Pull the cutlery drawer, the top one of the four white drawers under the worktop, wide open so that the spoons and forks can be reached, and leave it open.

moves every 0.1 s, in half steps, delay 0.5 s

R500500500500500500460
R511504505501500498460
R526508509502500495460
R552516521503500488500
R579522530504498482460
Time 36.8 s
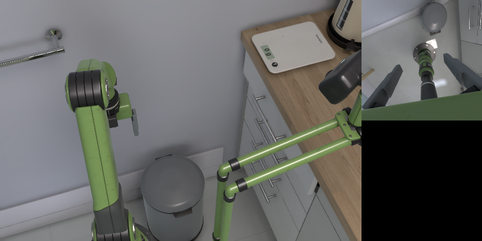C555 R448779435500600500597500523104

R599528539504498480460
R609530541507498479468
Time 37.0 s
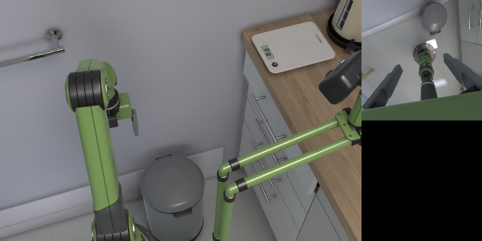C555 R449779435500600500597500523104

R610532544508498477500
R610532544507498475500
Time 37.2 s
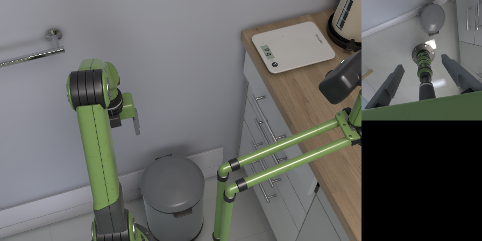C555 R452780437502600501597498523087

R610532544507498475500
R611532545507498475500
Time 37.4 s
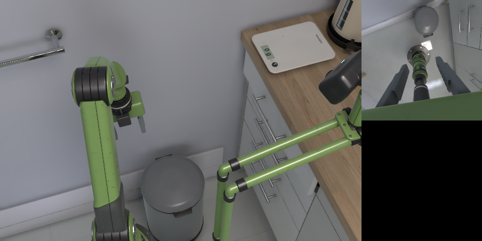C555 R461782440509600502597491524059

R612532543509498475500
R610530544509498475500
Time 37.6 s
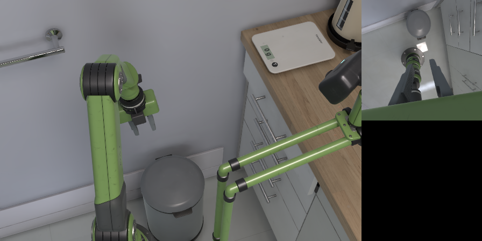C555 R472786444516599504596484524034

R608530543508498477500
R610532544506498476500
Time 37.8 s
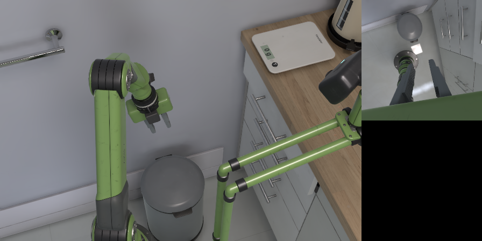C555 R482789448524597506594475524034

R610532544507498475500
R610532544507498475500
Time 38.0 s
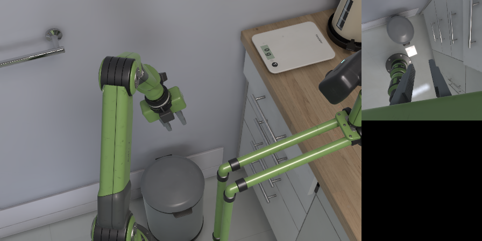C555 R494792453532594509591467524034

R608534543509496475500
R606536542509496475500
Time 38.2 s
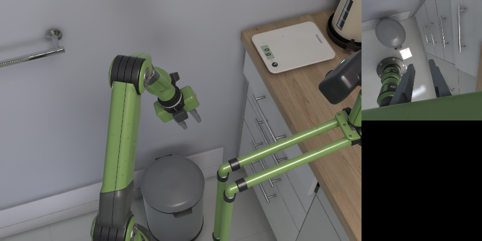C555 R504795457539591511588460524034

R600536540508498477500
R591534536505498478500
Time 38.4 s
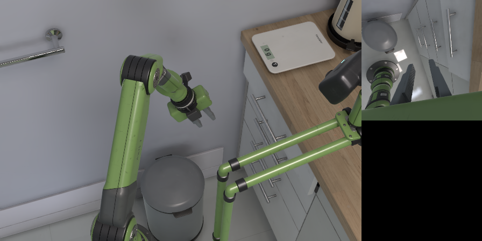C555 R515799461546588513585453524034

R570530529505498483500
R548524521504498486500
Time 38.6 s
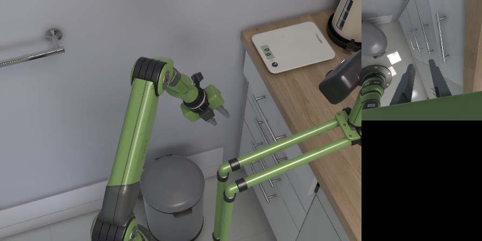C555 R526802465553584515580445523034

R527514512
R511506505502500496500
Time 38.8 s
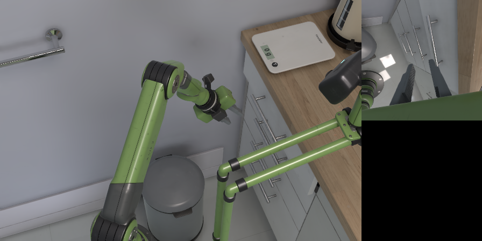C555 R537806469559579518575438523034

hold
hold
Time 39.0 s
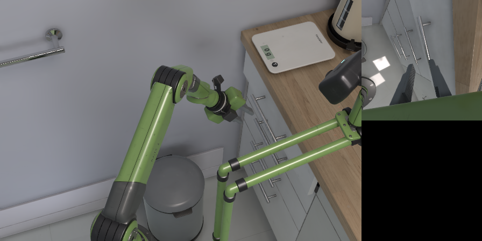C555 R546810473564574520571433522034

R502500501
R508506501
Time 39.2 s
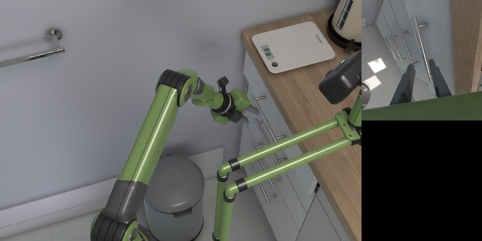C555 R550812474567571521568430522034

R516516503
R524522506
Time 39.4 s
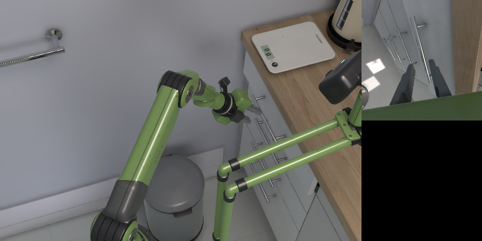C555 R551812475567571521568429521034

R529526508
R529526508
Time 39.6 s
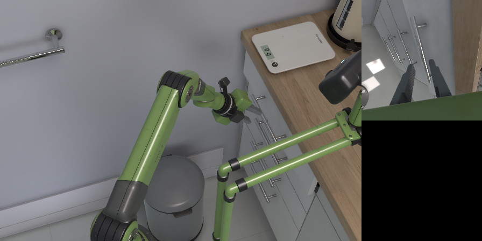C555 R550812475567571521568429521034

R525526507
R519520506
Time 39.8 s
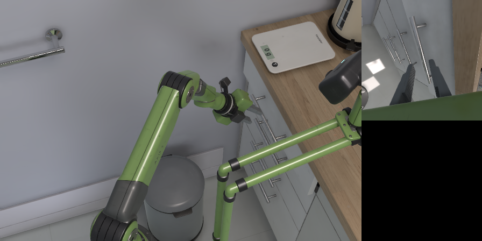C555 R551813475567571521568429521034

R514514504
R507506503
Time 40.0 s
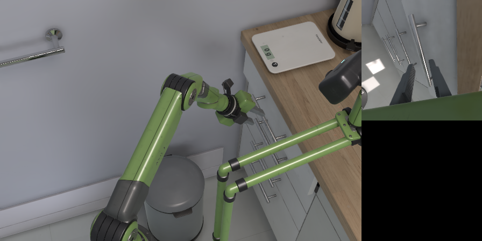C555 R554816475567571521568429521034

hold
hold
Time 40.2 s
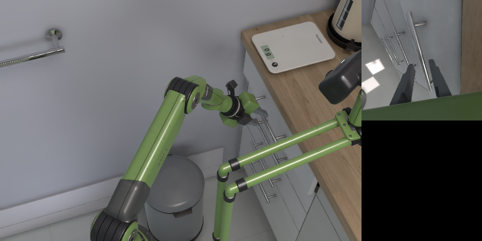C555 R557818476567571521568429521034

R498500499500500500466
hold
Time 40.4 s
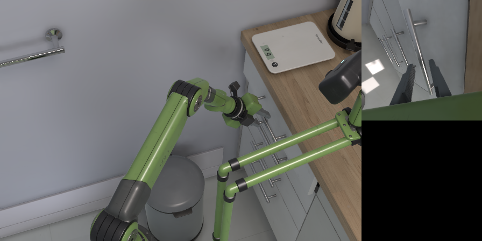C555 R559820477567571521568429521034

hold
hold
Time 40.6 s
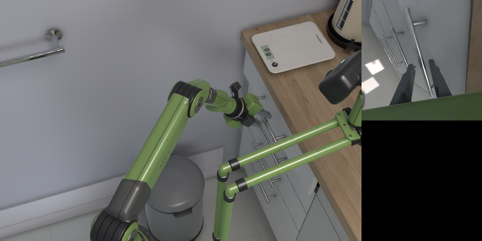C555 R560821477567571521568429521034

hold
hold
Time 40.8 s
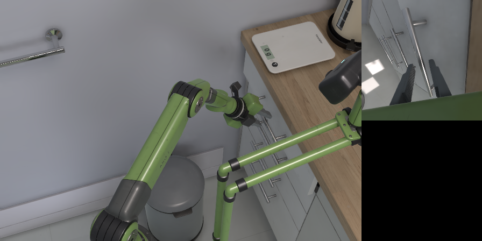C555 R560821477567571521568429521034

R496502498
R486502496
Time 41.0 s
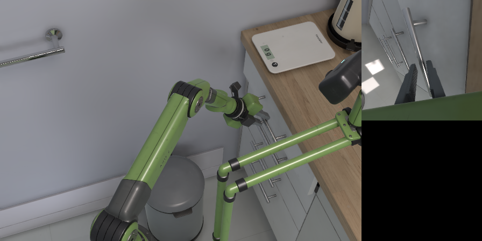C555 R559821477567571521568429521017

R471502492
R444502482
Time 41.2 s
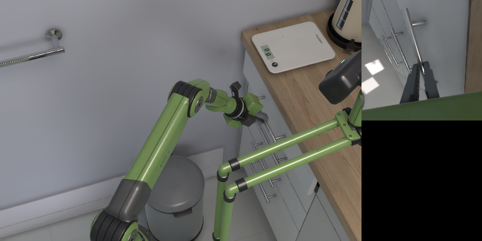C555 R560820477567571521567429521012

R421502476
R402502470
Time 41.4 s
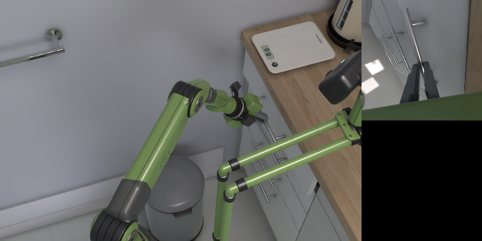C555 R560820477567571521567429521012

R394502467
R391502465
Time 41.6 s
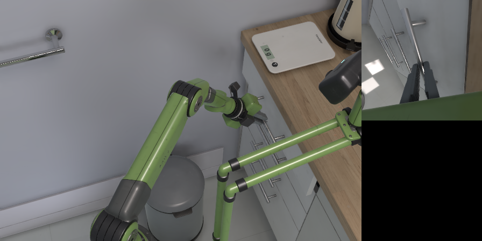C555 R558820477568571521567429521012

R391502465
R391502465
